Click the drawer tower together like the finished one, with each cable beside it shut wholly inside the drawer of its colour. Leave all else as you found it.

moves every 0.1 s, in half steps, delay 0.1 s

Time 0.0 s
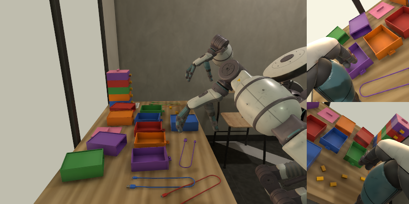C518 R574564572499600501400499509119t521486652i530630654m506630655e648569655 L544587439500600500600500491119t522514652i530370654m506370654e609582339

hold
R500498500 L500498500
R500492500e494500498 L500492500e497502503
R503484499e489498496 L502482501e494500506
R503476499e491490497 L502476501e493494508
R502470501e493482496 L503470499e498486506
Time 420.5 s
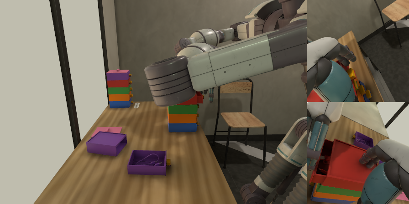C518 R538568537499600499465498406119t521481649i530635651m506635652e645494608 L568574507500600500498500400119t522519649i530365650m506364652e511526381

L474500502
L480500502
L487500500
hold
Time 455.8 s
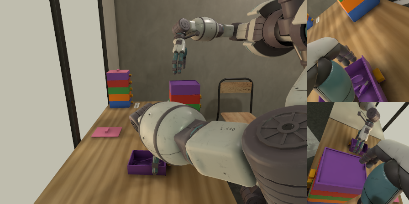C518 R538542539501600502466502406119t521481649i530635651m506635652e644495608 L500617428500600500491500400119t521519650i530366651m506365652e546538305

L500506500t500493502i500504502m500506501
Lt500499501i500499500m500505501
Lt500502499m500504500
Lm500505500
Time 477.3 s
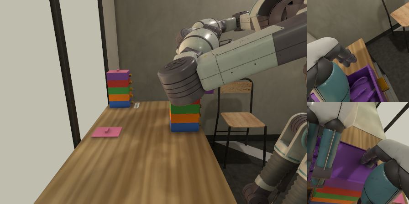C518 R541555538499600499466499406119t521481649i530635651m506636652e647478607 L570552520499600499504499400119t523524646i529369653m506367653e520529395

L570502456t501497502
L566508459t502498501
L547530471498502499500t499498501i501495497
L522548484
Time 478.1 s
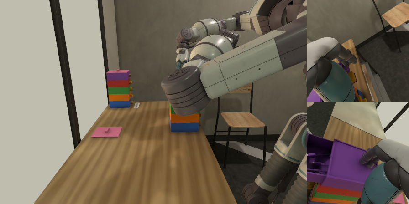C518 R541555538499600499466499406119t521481649i530635651m506636652e647478607 L584560509499600499502499400119t522519649i530370653m506365652e523536390

L437500500i500495497
L439500499i500495497
L451500501e494486473
L464502501e496488482
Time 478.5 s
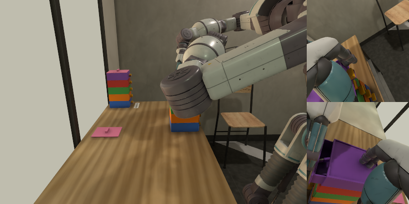C518 R541555537499600499466499406119t521481649i530635651m506636652e647478607 L571561509500600499501499400119t522518649i529370653m506365652e522535383

L475500500e496492486
L479502499e497498489
L487500500500500500500
hold
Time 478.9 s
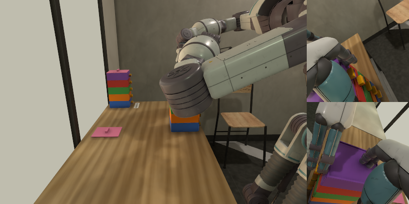C518 R541555537499600499466499406119t521481649i530635651m505636652e647478608 L566561509500600499501499400119t522518649i529370653m507364652e521533380

Lm497501500
hold
R499500502 L500498500
R499480502 L515486501m497502500
R492460499t500502501i500497502m501496502 L530470499m497502500
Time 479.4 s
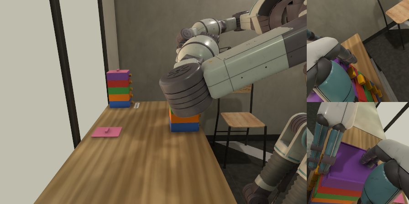C518 R541555538499600499466499406119t521481649i530635651m505636652e647478608 L565561509500600499500499400119t522518649i529370653m507364651e521533380

R466458493503496499500t500505503i500494503m500495502 L530458487
R438472490501494498500t500508504i500491504m500493502 L516456470m501500500
R408488484501494498500t500511503i500489502m500491501 L487456445m501499500
R390498482500492500500t500511502i500489501m500490500 L459456427m501499500
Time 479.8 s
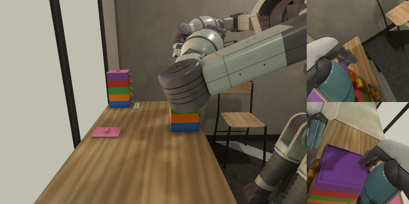C518 R535547537500600500468500405119t521485651i530629654m506630654e640480608 L570554506499600499501499400119t522518649i529370653m504365651e520530381

R385502479500492500500t500509501i500490500m500489500 L445460417
R387504479502492501500t500509500i500491500m500489500e377544484 L447464413
R389504480502492501500t500509500i500490500m500489500e379536479 L447474411
R390508482502490501500t500510500i500490500m500489500e382530474 L445484412
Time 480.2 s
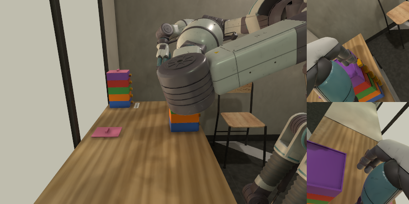C518 R512547533501600500474500404097t522498654i529615655m506616654e615491607 L561545489500600500501500400119t522518649i529370653m505365651e519524362

R391520481502492501500t500511500i500489500m500489500 L444502410
R390526482502492501500t500511500i500490500m500489500 L443510412e540488387
R394540482502492501500t500510500i500496500m500495500 L446520415
R402552484502492501500t500502500i500497500m500496500 L452524423
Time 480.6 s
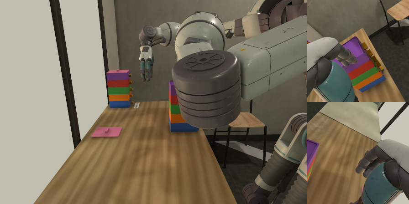C518 R489550529501600500480500402070t521511654i529602655m506602654e591497600 L550544471500600500501500400119t522518649i529370653m505364651e526522338

R410566485501492503500t500502500 L462524437
R413570488501494503500t500499500m500499500 L471516455
R415576489501494503500t500506499i500495499m500498499 L485508476
R417580489502494501500t500502500i500499500m499500500e425534441
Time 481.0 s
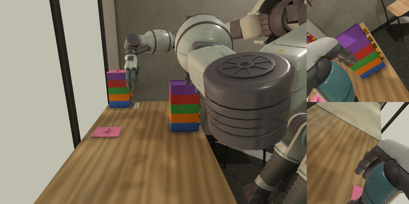C518 R469562526501600500485501401063t522515654i529599655m506599654e572505589 L541548457500600500501500400119t522518649i529370653m505364651e534522321

R419582490502494501500t500505500i500497500m500498500e426532437
R419580490501494503500t500499500i501502500m500501500e426532431
R420580488501494503500m500501500e427534421 L498500499
R420578488501494503500i500502500e425534410
